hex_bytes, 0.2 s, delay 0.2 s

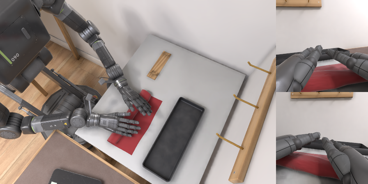R -83 918 328, 69 65 31, 70 -50 -51, 30, tips 55 104 74, 27 144 97, 4 153 102, -18 145 98, -40 123 86. L -65 909 344, 4 65 -76, -77 50 39, 30, tips 55 -104 74, 27 -144 97, 4 -153 102, -18 -145 98, -41 -122 86. Base. Camera 908, -3 89 45, 100 3 0

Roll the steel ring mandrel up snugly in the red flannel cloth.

88F7E175A816817814B158008008008008008008008008008008008008078087F38708407747ED8247E5B19800800800800800800800800800800800800800800800800800800
